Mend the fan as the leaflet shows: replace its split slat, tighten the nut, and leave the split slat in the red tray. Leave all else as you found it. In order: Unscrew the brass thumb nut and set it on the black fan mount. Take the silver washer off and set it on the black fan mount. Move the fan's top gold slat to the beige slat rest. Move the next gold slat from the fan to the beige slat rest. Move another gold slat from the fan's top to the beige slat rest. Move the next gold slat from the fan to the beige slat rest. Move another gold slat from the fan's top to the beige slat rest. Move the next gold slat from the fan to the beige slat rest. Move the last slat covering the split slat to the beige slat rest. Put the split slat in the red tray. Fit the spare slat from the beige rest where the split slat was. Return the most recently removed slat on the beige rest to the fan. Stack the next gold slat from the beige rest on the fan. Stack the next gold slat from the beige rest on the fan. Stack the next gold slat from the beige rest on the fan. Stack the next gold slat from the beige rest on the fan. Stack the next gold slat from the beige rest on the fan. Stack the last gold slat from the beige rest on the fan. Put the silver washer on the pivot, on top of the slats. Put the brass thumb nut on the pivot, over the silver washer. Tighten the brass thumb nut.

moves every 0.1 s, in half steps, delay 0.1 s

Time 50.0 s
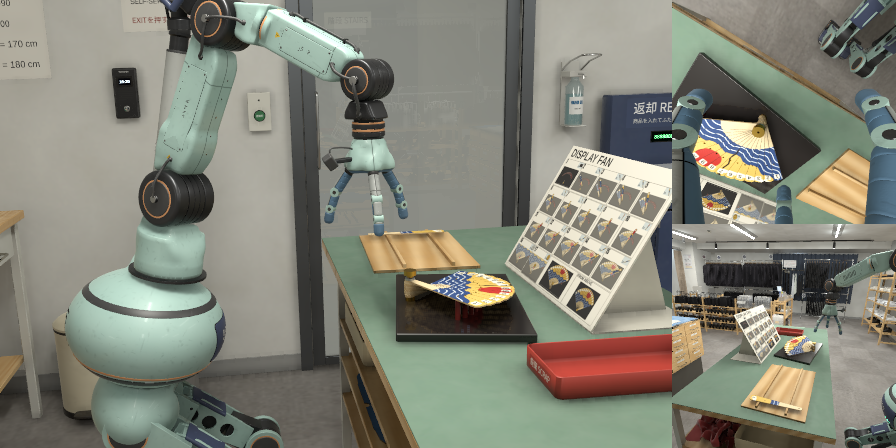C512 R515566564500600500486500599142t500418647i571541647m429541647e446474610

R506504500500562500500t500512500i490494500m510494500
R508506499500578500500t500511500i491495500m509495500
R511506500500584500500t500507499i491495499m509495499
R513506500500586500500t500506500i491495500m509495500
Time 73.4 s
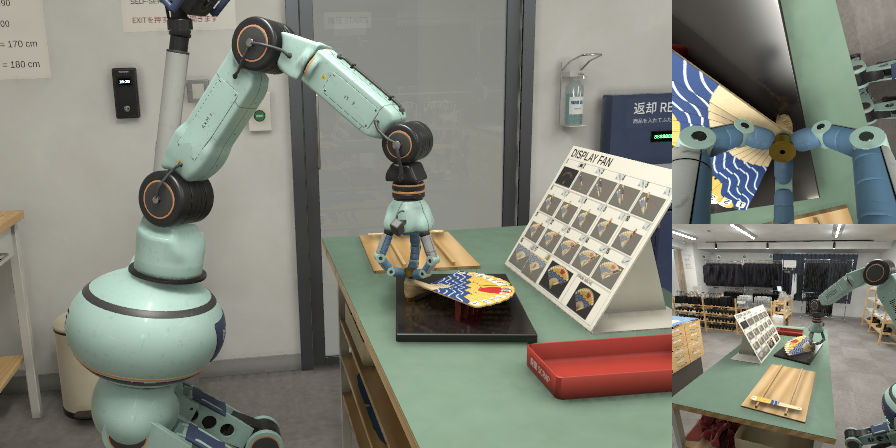C512 R532594564500600500429500570018t500482632i514508631m485508631e467486600

hold
hold
R500500500500506500500t500503499i497497498m504498498
R500500500500518500500t500499500i499500500m501500500
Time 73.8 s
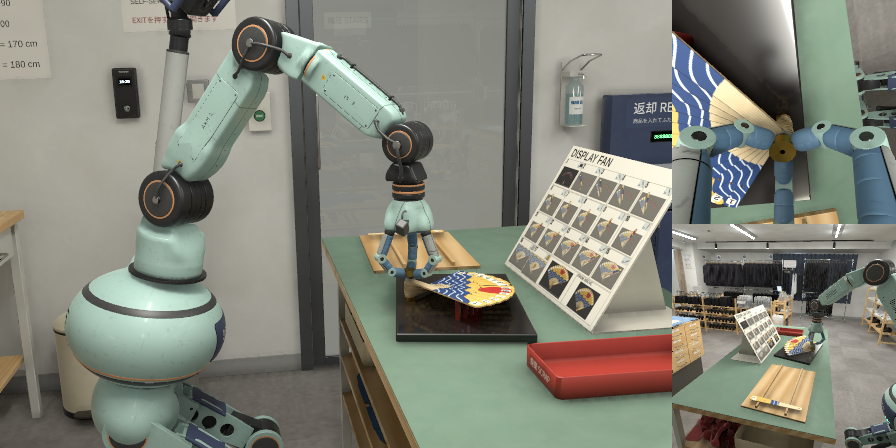C512 R532594564500600500427500568018t500482632i514508631m485508631e467486600

R500500500500554500500t500498500i502501500m498501500
R500500500500590500500t500496500i503502500m496502500
R501500502500608500500
R503500501500608500500
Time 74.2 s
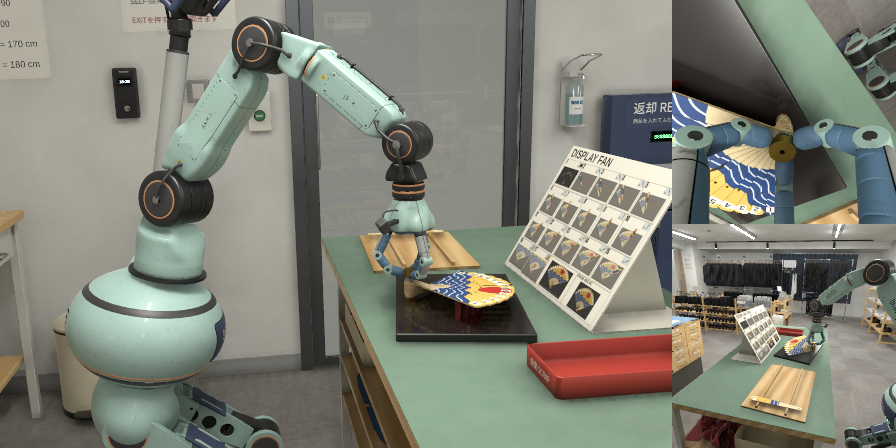C512 R532594564500600500467500594024t500478632i517509631m483510632e467486600

R502500499500608500500i502501500
R502500499502610499500i502501501m499501501
R500500500502610499500i502501501
R499500498500608500500i501501501
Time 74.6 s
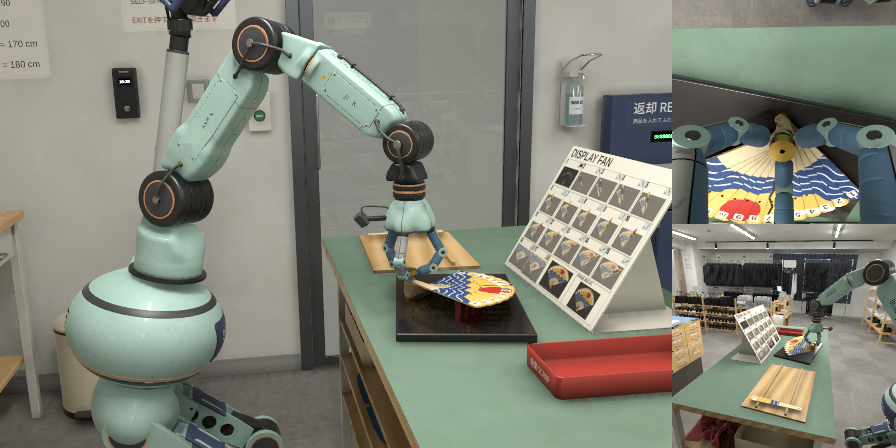C512 R533594564500600500548500588028t500477632i519510632m481511632e467486600

R501500497500608500500m499500500
R502500499500610500500m499500500
R500500500500610500500
R500500500502608499500
